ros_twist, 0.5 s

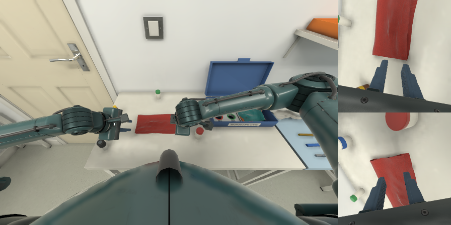R 412 -48 82, 49 2 -87, -87 7 -49, 33. L 399 180 85, 51 -29 -81, -83 8 -55, 26. Base. Head 0 48. Camera 108 0 492, 67 0 -74, 0 -100 0

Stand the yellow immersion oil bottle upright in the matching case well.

right_twist: {linear: {x: 0.021, y: 0.035, z: 0.014}, angular: {x: 0.15, y: 0.18, z: -0.57}}
right_gripper: {position: 0.042}
left_twist: {linear: {x: 0.028, y: 0.037, z: 0.033}, angular: {x: 0.34, y: -0.09, z: -0.52}}
left_gripper: {position: 0.029}
cmd_vel: {linear: {x: 0.000, y: 0.000}, angular: {z: 0.000}}
head: {pan: 0.00, tilt: 0.00}
